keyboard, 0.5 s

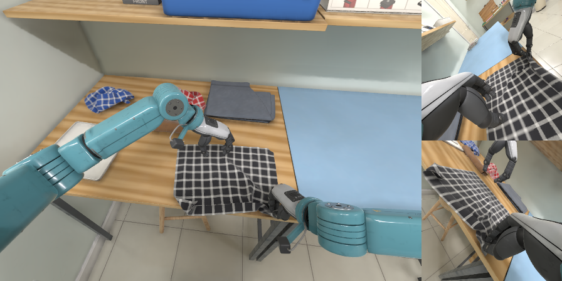R 180 524 199, 0 100 0, -18 0 98, 0, tips 16 41 123, 21 56 125, 5 57 125. L 15 457 357, 0 100 1, -98 0 -22, 41, tips 15 -19 124, 21 -75 125, 4 -75 125. Base. Head 9 49. Camera 1331, 0 75 66, 100 0 0

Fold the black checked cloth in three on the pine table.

R> a41 w14 q4 x1 B 1 -14 -4.3
